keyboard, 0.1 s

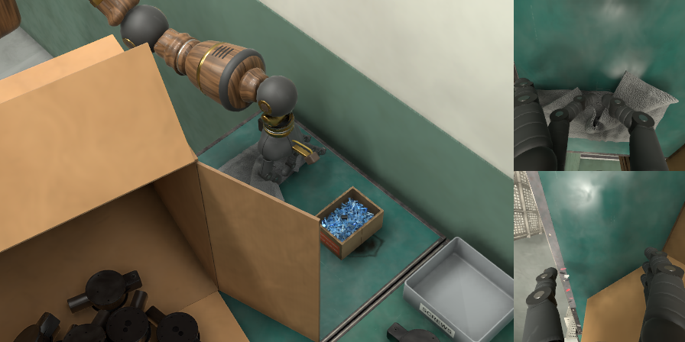R -650 1346 515, 0 100 0, 75 0 66, 126, tips 0 -75 145, 23 74 147, 0 74 147, -23 74 147. L -26 1392 1085, 0 100 0, -73 0 -69, 6, tips 0 13 145, 23 -98 133, 0 -11 147, -23 -99 132. Camera 2166, -4 79 62, 100 6 0

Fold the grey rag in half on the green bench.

L> r1 z6 thumb 0 3 0 middle 0 -4 1
